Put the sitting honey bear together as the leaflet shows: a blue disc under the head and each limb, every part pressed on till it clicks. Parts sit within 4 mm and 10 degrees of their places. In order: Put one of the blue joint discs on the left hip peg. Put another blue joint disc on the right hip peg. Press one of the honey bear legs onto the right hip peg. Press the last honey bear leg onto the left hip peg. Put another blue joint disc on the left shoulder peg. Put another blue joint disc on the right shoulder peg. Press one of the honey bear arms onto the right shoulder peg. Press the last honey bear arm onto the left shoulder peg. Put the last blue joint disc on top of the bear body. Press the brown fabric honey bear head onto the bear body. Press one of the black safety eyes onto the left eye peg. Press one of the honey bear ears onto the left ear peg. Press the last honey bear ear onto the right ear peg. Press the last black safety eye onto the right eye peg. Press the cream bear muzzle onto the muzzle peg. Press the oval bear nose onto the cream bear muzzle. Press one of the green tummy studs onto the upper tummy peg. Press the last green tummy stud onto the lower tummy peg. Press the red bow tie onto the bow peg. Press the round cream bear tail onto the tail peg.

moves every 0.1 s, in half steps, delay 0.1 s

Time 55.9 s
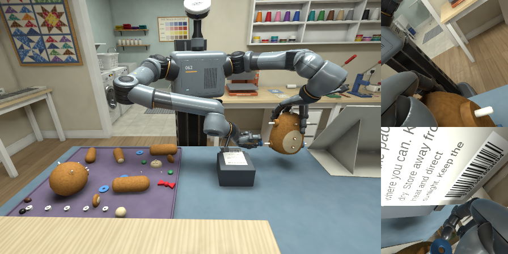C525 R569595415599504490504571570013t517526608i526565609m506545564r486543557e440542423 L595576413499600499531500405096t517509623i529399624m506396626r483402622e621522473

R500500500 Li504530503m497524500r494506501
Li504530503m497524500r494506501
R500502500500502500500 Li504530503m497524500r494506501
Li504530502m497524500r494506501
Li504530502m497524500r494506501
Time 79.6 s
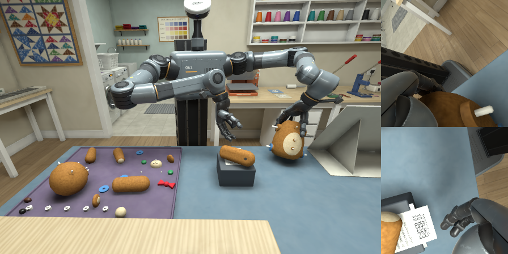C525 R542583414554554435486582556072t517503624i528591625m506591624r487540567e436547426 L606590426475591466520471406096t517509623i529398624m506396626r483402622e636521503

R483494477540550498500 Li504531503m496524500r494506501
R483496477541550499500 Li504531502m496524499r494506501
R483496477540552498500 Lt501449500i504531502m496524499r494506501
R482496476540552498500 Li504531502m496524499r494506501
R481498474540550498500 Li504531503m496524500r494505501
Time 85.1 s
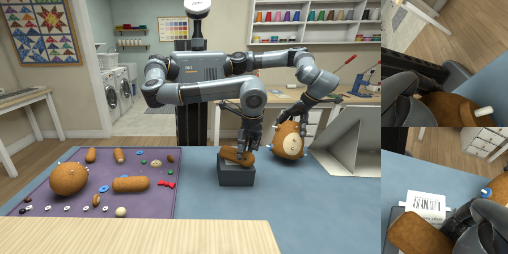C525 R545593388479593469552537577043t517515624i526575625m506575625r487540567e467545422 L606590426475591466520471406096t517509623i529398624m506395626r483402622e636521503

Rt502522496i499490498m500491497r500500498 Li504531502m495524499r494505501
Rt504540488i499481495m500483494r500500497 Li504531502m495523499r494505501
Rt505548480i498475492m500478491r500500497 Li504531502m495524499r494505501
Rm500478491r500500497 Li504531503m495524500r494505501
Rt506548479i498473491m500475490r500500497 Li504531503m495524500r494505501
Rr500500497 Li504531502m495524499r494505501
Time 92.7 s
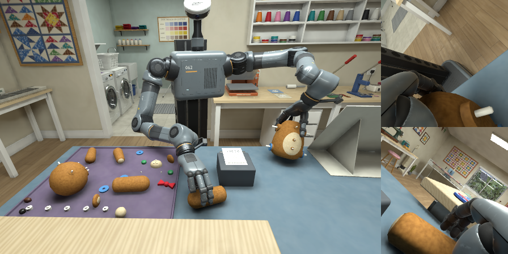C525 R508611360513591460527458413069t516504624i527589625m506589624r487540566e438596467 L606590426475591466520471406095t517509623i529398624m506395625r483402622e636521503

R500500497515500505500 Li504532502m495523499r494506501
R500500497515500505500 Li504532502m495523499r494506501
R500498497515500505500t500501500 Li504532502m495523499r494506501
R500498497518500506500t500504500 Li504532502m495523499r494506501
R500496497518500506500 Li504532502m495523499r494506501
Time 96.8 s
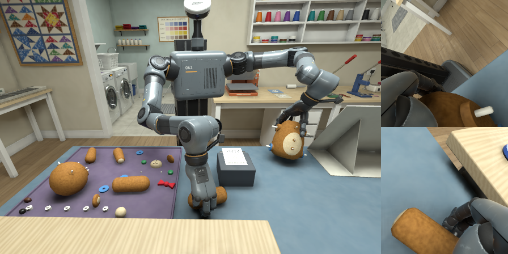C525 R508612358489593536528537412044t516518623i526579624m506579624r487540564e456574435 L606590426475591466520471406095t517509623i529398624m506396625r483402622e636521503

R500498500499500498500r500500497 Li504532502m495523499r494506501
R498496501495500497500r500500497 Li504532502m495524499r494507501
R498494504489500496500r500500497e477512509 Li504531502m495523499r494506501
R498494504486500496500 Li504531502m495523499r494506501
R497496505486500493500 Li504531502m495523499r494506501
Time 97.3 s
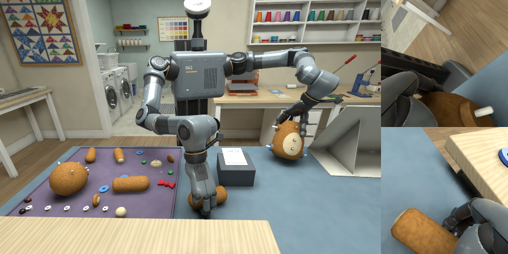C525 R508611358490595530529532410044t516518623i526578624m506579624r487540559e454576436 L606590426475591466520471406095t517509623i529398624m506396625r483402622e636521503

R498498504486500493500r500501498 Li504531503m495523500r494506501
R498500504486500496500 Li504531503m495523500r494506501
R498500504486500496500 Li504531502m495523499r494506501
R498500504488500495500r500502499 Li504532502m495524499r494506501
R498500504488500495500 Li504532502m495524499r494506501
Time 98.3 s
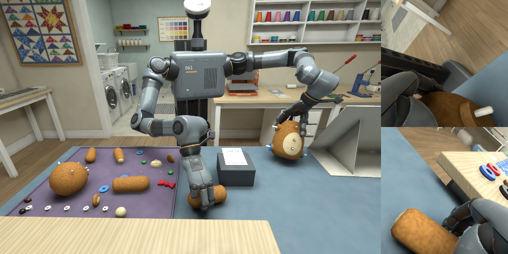C525 R508611359500600504530504405044t516518623i526578624m506578624r486543556e444585446 L606590426475591466520471406095t517509623i529398624m506396625r483402622e636521503

R498500504486500496500 Li504532503m495523500r494505501
R497500503488500495500 Li504532502m495524499r494505501
R498500504486500493500 Li504532502m495524499r494505501
R498500504485500495500 Li504532502m495524499r494505501
R500500503486500496500 Li504531502m495523499r494505501
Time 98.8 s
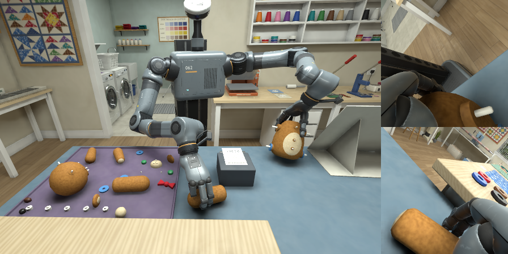C525 R507612359504599491530490405044t516518623i526578624m506578624r486543556e441588452 L606590426475591466520471406095t517509623i529398624m506396626r483402622e636521503

R500502503488500495500 Li504531502m495523499r494505500
R498502504486500493500 Li504531502m495523499r494505500
R498502504485500495500 Li504532502m495524499r494505500
R498502504486500496500t508546481 Li504532503m495524500r494506501
R498502504486500496500 Li504531503m495523500r494506501
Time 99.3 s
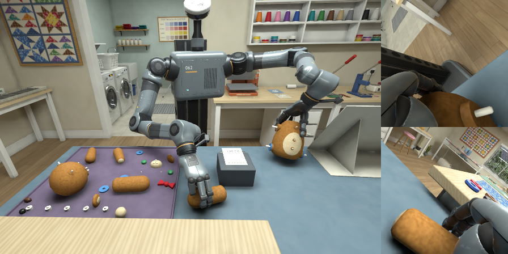C525 R507612360509597478529476407044t516518623i526578624m506578624r486543556e438592458 L606590426475591466520471406095t517509623i529398624m506395626r483402622e636521503

R498502504486500496500 Li504531502m495523499r494506501
R500502503486500493500 Li504532502m495524499r494506501
R500504503486500493500 Li504532502m495524499r494506501
R497504503486500496500 Li504531502m495523499r494506501
R497506503489500496500 Li504531502m495523499r494506501
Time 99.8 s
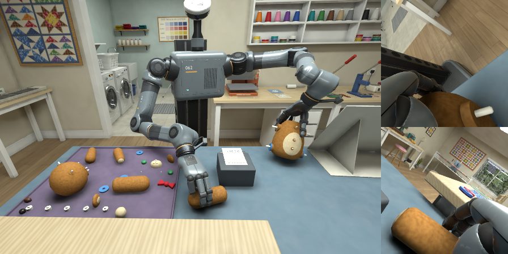C525 R507613360513593465528463411044t518518623i526579624m506578624r486543556e437595464 L606590426475591466520471406095t517509623i529398624m506396626r483402622e636521503

R500506503492500496500 Li504531502m495523499r494506501
R498506501496500498500 Li504531503m495523500r494506501
R500506500 Li504531503m495523500r494506501
Li504531502m495523499r494506501
Li504532502m495524499r494506501
R500500500 Li504532502m495524499r494506501
Li504531502m495523499r494505501
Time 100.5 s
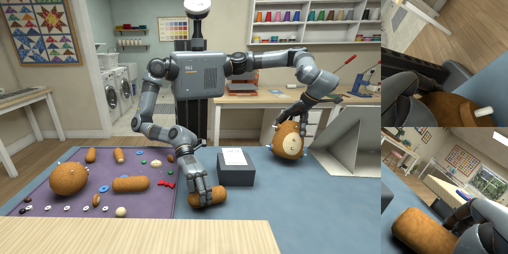C525 R507613360515591460527458413044t517518623i526579624m506578624r486543556e437596467 L606590426475591466520471406095t517509623i529398624m506396626r483402622e636521503

Li504531502m495523499r494505501
Rt505546481 Li504531502m495523499r494505501
Rt503534490i498480496m500482495 Li504531503m495523500r494505501
R500502500t501510498i500494499m500494499 Li504532503m495523500r494505501
R500504500t500499500i500501500m500501500 Li504532502m495524499r494505501
Rt501499500i500501500 Li504532502m495524499r494505501
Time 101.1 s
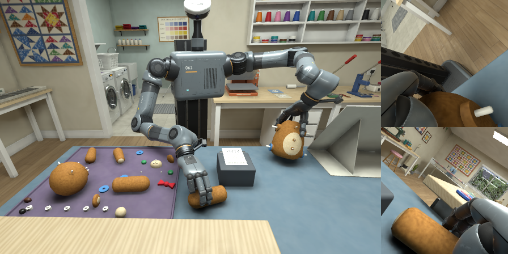C525 R507613360514591461527458413045t517518623i526579624m506579624r486543556e437596467 L606590426475591466520471406095t517509623i529398624m506395626r483402622e636521503

R498504501t501498500i500501500m500501500 Li504532502m495524499r494505501
Rt501497500i500501500m500501500 Li504531502m495523499r494505500
Rt500491500i500505500m500505500r500499502 Li504531502m495523499r494505500
Rt500483501i501512500m500512500r500498506 Li504532502m495523499r494505501
Rt500479500i501514500m500514500r500497507 Li504532503m495524500r494506501
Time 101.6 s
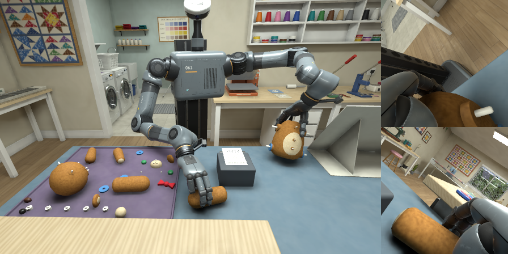C525 R507613360514591461527458413050t517517622i527583625m506583624r486543557e437596467 L606590426475591466520471406095t517509623i529398624m506395625r483402622e636521503

R498506501t500478500i501507500m500507500r500498506 Li504532503m495524500r494506501
Rt500479499i500499500m500500499r500500505 Li504532502m495523499r494505501
Rt500480498i500495500m500496500 Li504532502m495524499r494505501
Rt499480497 Li504532502m495524499r494505501
Rt499480497r500500501 Li504531502m495523499r494505501
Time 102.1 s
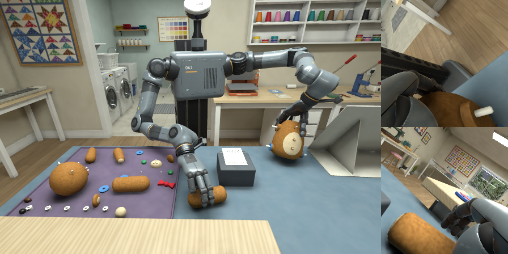C525 R508611360515591460527458414069t518508624i528593625m506593624r487540565e437596467 L606590426475591466520471407095t517509623i529399624m506395626r483402622e636521503

R497514503t499481497 Li504531502m495523499r494505501
Li504531502m495523499r494505501
R496512501t499483496 Li504532502m495524499r494505501
R494504500505500503500 Li504532503m495524500r494505500
R493496495512500505500 Li504532503m495524500r494505500
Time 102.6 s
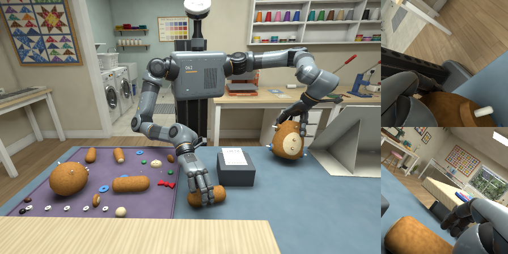C525 R508611360515591461527458413074t517501624i528591625m506591624r487540567e437596466 L606590426475591466520471406095t517509623i529398624m506395626r483402622e636521503

R495486494516500507500t499492498 Li504532502m495523499r494505500
R496476493518500509500t500506501 Li504532502m495524499r494506501
R496472493519500507500t500513503 Li504532502m495524499r494507501
R498472494519498507500t500513502 Li504531502m495523499r494506501
R496474495519498507500 Lt503449500i504531502m495523499r494506501
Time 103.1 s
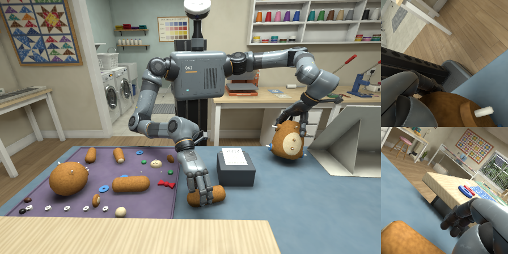C525 R506607359509597475529474408080t516494622i528591625m506591624r487540567e437591458 L606590426475591466520471406095t517509623i529399624m506396626r483402622e636521503

R495476494519500507500 Li504531502m495523499r494506501
R496474493519500507500t500502500 Li504531502m495523499r494506501
R496474493519500507500 Li504531502m495523499r494506501
R498478494516500507500 Li504531503m495523500r494506501
R499482496512498505500 Li504531503m495523500r494506501
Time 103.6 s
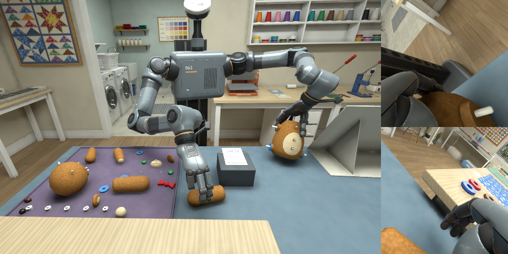C525 R505600357503600494531493405072t516502623i528591625m506591624r487540567e441584447 L606590426475591466520471406095t517509623i529398624m506395625r483402622e636521503

R499488498507498502500 Li504532502m495523499r494506501
Li504532502m495524499r494506501
Li504532502m495524499r494506501
Li504531502m495523499r494506501
R498498504500502500500 Li504531502m495523499r494505501
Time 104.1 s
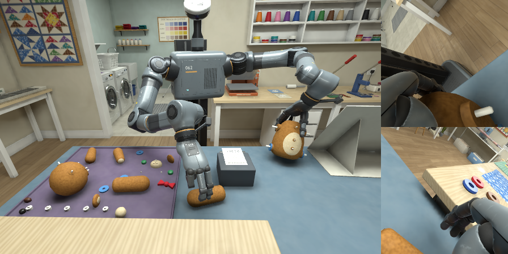C525 R505598357501600500532500405072t516502623i528591625m506591624r487540567e442582444 L606590426475591466520471406095t517509623i529398624m506396626r483402622e636521503

R495488515500508500500 Li504531502m495523499r494505501
R491480523500512500500 Li504531503m495523500r494505501
R491486518500508500500 Li504532503m495523500r494505501
Li504532502m495523499r494505501
Li504532502m495524499r494505501
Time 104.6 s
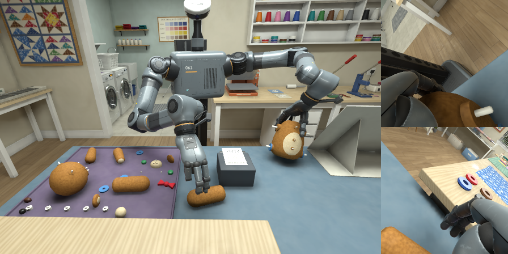C525 R504595360501600500526500404072t516503623i528591625m506591624r487540567e441583445 L606590426475591466520471406095t517509623i529398624m506395626r483402622e636521503

Li504532502m495524499r494505501
Li504531502m495523499r494505501
Li504531502m495523499r494505500
R500514503 Li504531502m495523499r494505500
R501538502 Li504532503m495523500r494505501
R500556500500500503500 Li504532503m495523500r494506501
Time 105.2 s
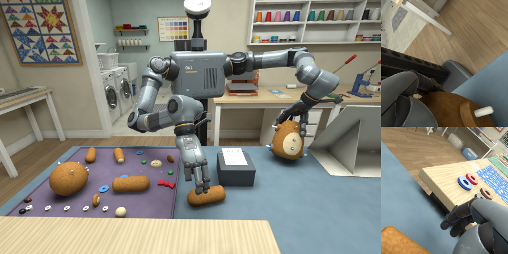C525 R504597360500600500526500404072t516503623i528591625m506591624r487540567e441583446 L606590426475591466520471406095t517509623i529398624m506395625r483402622e636521503

R498562501 Li504532502m495524499r494506501
R498552501 Li504532502m495524499r494505501
R498534501 Li504532502m495524499r494505501
R498518501 Li504531502m495523499r494505501
Li504531502m495523499r494505501
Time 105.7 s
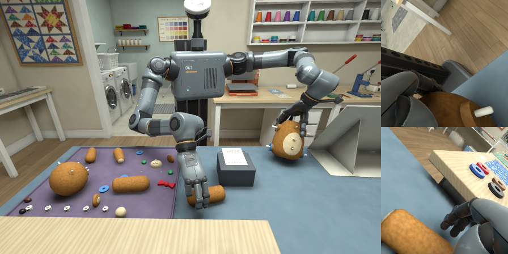C525 R504610360499600500526500404072t516503623i528591625m506591624r487540567e441587450 L606590426475591466520471406095t517509623i529398624m506396626r483402622e636521503

Li504531502m495523499r494505501
Li504532502m495523499r494505501
Rt500502500m500499500 Li504532503m495523500r494505500
Rt500506500i500495500m500495500 Li504532503m495523500r494505500
Rt500506500 Li504532502m495523499r494505501
Rt500506500i500495500m500495500 Li504532502m495524499r494506501
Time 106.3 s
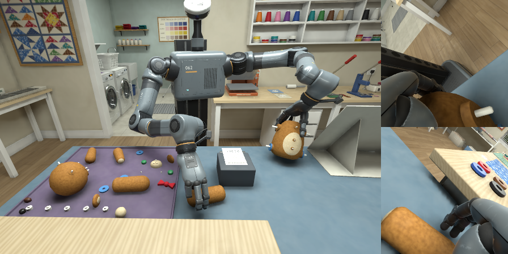C525 R504611360499600500526500404066t517506623i527588625m506588624r487540567e441587450 L606590426475591466520471406095t517509623i529398625m506395626r483402622e636521503

Rt500506500i500495500m500495500 Li504532502m495524499r494506501
Rt500505500i500495500m500495500 Li504531502m495523499r494505501
Rt500505500i500495500m500495500 Li504531502m495523499r494505501
Rt500504500i500495500m500495500 Li504531502m495523499r494505501
Rt500504500i500495500m500495500 Li504532502m495523499r494505501
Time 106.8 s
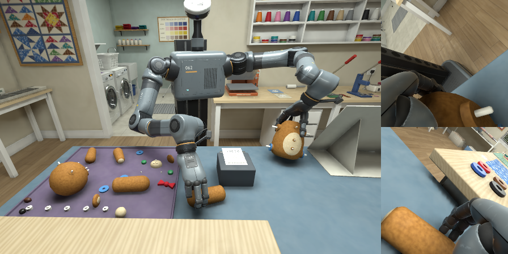C525 R504611360499600500526500404051t517513623i527581625m506581625r487540567e441587450 L606590426475591466520471406095t517509623i529398624m506395625r483402622e636521503

Rt500499500i500495500m500495500 Li504532503m495523500r494505501
Rt501510499m500496499 Li504531503m495523500r494505501
Rt503530494i499487498m500488497r500500497 Li504532502m495523499r494505500
Rt505547484i498479495m500480493 Li504532502m495524499r494505500
Rt505548482i498476494m500478492r500500497 Li504532502m495524499r494505501
Rt506549481i498473493m500475491r500500497 Li504531502m495523499r494506501
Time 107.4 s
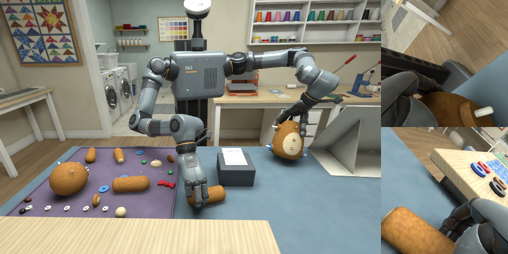C525 R504611360499600500526500404044t516517623i526578625m506577624r487540564e441587450 L606590426475591466520471406095t517509623i529399624m506396626r483402622e636521503

Rm500474491r500500497 Li504531502m495523499r494506501
Rt507548480r500500497 Li504531502m495523499r494505501
Rm500475491r500500497 Li504531502m495523499r494505501
Li504531503m495523500r494505501
Rr500501497 Li504532503m495523500r494505501
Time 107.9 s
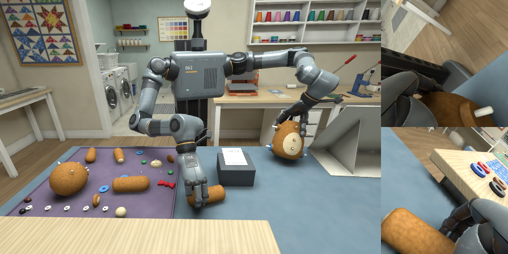C525 R504611360499600500526500404043t516517623i526577625m506577624r487541560e441587450 L606590426475591466520471406095t517509623i529398624m506395625r483402622e636521503

Li504532502m495523499r494505501
Li504532502m495524499r494505501
Rr500501499 Li504532502m495524499r494505501
Li504531502m495523499r494505500
Li504531502m495523499r494505500
Li504531502m495523499r494505500
Li504531503m495523500r494506501
Li504532503m495523500r494506501
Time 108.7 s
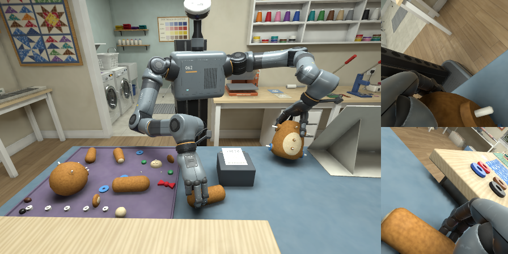C525 R504611360499600500526500404043t516517623i526577625m506577624r486542557e441587450 L606590426475591466520471406095t517509623i529398624m506395626r483402622e636521503

Li504532502m495523499r494506501
Li504532502m495524499r494506501
Li504531502m495524499r494506501
R500484500 Li504531502m495523499r494506501
R500456500500500497500e496486485 Li504531502m495523499r494506501
R504420499502504496500 Li504531502m495523499r494506501
R504392499505508493500 Li504531502m495523499r494506501
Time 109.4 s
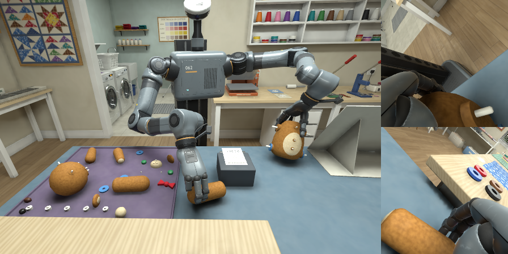C525 R504605360500600501526500403043t516517623i526577625m506577624r486542557e441586448 L606590426475591466520471406095t517509623i529398624m506396625r483402622e636521503

R513378497507510489500 Li504531503m495523500r494506501
R522376495511516485500 Li504531503m495523500r494506501
R533380493516522481500 Li504531502m495523499r494506501
R543384492519526476500 Li504532502m495524499r494506501
R553392494522532471500 Li504532502m495524499r494506501
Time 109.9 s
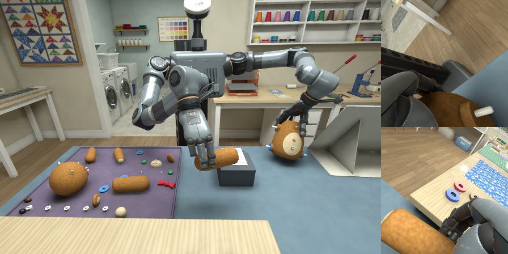C525 R511572359515598509511508401043t516517623i526577625m506577624r486542557e450575436 L606590426475591466520471406095t517509623i529398624m506395626r483402622e636521503

R562400502526538465500 Li504531502m495523499r494505501
R565418515527542461500t508549480r500501500 Li504531502m495523499r494505501
R563440531529544460500e556482497 Li504531502m495523499r494505501
R554464548529544460500e526504506 Li504531503m495523500r494505501
R546482566529544460500e500526516 Li504531503m495523500r494505501
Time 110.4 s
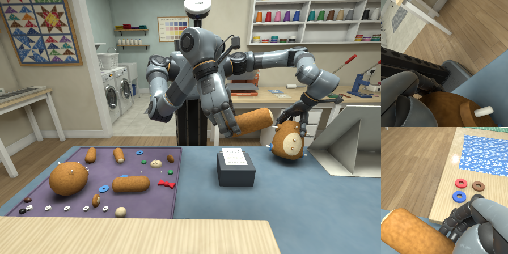C525 R529550363553582520481534408043t516517624i526577625m506577624r486543556e469564430 L606590426475591466520471406095t517509623i529398624m506395625r483402622e636521503

R537502587530542458500e479548525 Li504532502m495523499r494505501
R531518605529542460500e463562537 Li504532502m495524499r494505501
R525536613529540463500e447568545 Li504532502m495524499r494505501
R519548618527536464500e431564551 Li504531502m495523499r494505500
R516560618525532468500e429562558 Li504531502m495523499r494505500
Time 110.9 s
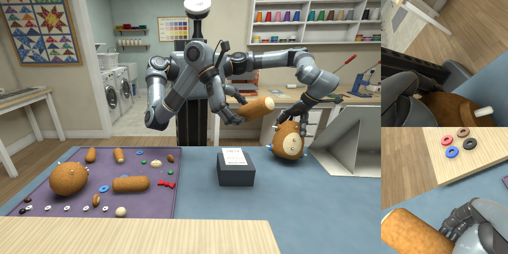C525 R540553389585552508467566433043t516517624i526577625m506577624r486543557e463578438 L606590426475591466520471406095t517509623i529398624m506395626r483402622e636521503

R516570615524528472500e454570581 Li504532502m495523499r494505500
R520580607522526473500e481578608 Li504532503m495523500r494506501
R525586597519526473500e488576625 Li504531503m495523500r494506501
R530594582517524477500e499564638 Li504532502m495523499r494506501
R535602570516520481500e495546633 Li504532502m495524499r494506501
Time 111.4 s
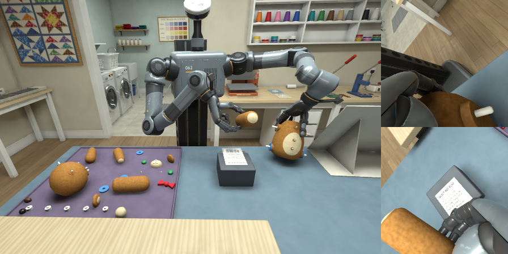C525 R547573416596527490471585457043t516517624i526577625m506577624r486543557e452597463 L606590426475591466520471406095t517509623i529398624m506395626r483402622e636521503

R543604550513516484500e486526604 Li504532502m495524499r494506501
R548608532510514487500e488514576 Li504531502m495523499r494506501
R544594518508510491500e496508548 Li504531502m495523499r494506501
R535572507503504495500 Li504531502m495523499r494506501
R520542502 Li504531503m495523500r494506501
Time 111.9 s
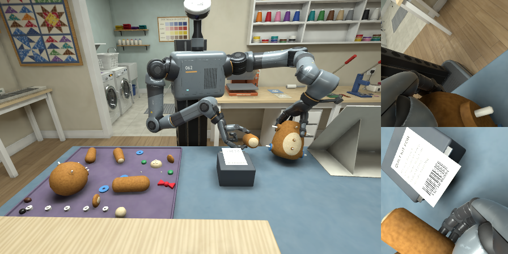C525 R559599426597516480478592469043t516517624i526577625m506577624r486543557e451604489 L606590426475591466520471406095t517509623i529398624m506395625r483402622e636521503

R504516499500500500500 Li504531503m495523500r494506501
Li504531502m495523499r494506501
Li504532502m495524499r494506501
R500498500 Li504532502m495524499r494506501
L500502500i504531502m495523499r494505501
L500512500i504531502m495523499r494505501
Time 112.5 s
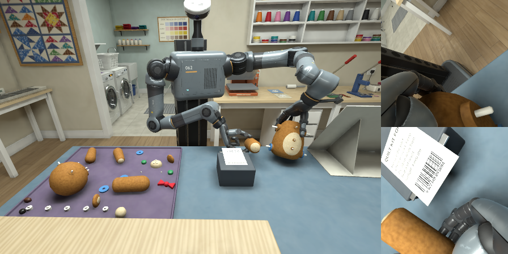C525 R560603426597516479478592469043t516517624i526577625m506577624r486543557e452605490 L606590426475591466520471406095t517509623i529398624m506396626r483402622e636521503

L498518501i504531502m495523499r494505501
L500522503i504531502m495523500r494505501
L498526501i504531502m495523500r494505501
L499526498t503442497i498532502m500519499r500504500
L499526498
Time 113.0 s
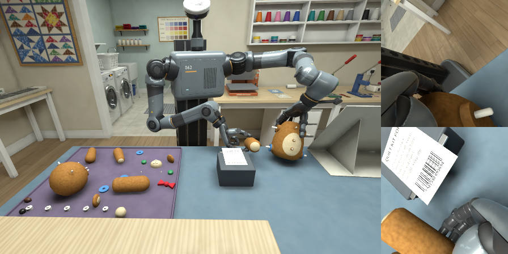C525 R560602427597516479478592469043t516517624i526577625m506577624r486543557e452604490 L606591426475590465520470407096t515510623i529399624m506396625r483402622e636522503

hold
hold
R505502496 Lt506442498m500520500r500506501
R520500496497504500500 L497528497
R536500493493506498500t509549479 L497530497
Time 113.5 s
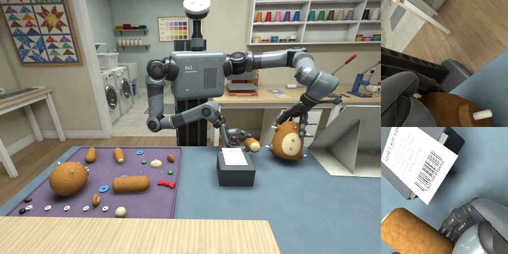C525 R561603426596516479478592468043t516517624i526577625m506577624r486543557e452605490 L606591426475590465520470407096t512509622i529399624m506395625r483401621e636522503

R543500492493506498500
R541500489494504500500
R526500491
R509502495500502500500
Re496500495 L496530498
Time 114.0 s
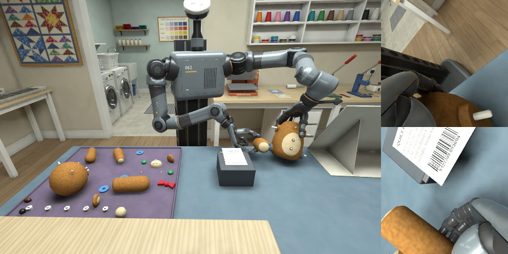C525 R569602425596514475478591465043t519517624i526577625m506576624r486543557e459605489 L606591426475590465520470407096t512509622i529399624m506395625r483401621e636522503

Rt505549479m500477492
hold
hold
hold
R502502493
R505504490
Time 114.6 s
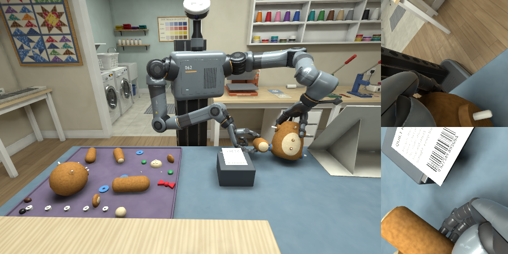C525 R569602425596514474477591465043t518517624i526577625m506576624r486543557e459605489 L606591426475590465520469407096t512509622i529399624m506395625r483401621e636522503

R505506490
hold
Rt504549480
hold
hold
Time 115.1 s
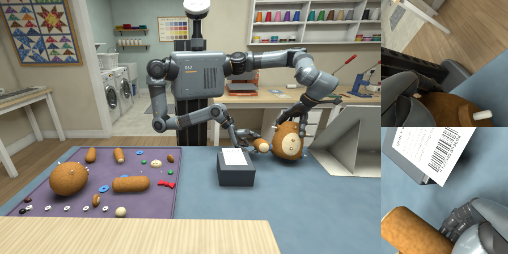C525 R569603424596514474477591465043t518517624i526577625m506576624r486543557e459605488 L606591426475590465520469407096t512509622i529399624m506395625r483401621e636522503

R503504495
R508504494
R509504495
R507506496
R506506495
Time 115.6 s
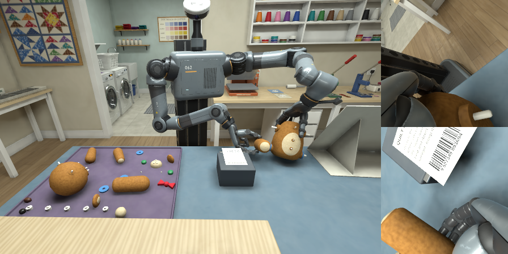C525 R570603424596514474477591465043t516517624i526577625m506577625r486543557e460605488 L606591426475590465520469407096t512509622i529399624m506395625r483401621e636522503

R506506495
R507506496
R507506496
R510506497
R513504494
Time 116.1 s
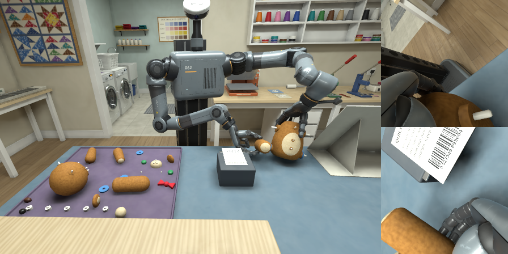C525 R571604424596514474477591465043t516517624i526577625m506577625r486543557e460605488 L606591426475590465520469407096t512509622i529399624m506395625r483401621e636522503

R505504496
R503504497
hold
hold
hold
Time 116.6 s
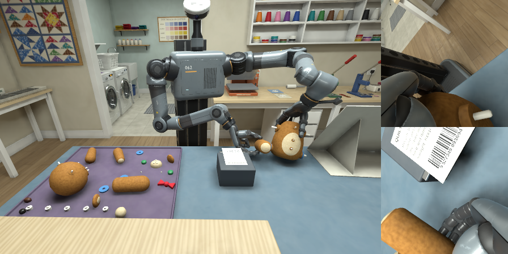C525 R571604424596514474478591465043t516517624i526577625m506577625r486543557e460605488 L606591426475590465520469407096t512509622i529399624m506395625r483401621e636522503

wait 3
R502504493503500500500
R505504493
R509504492
R512506492
R515506493 L497532497
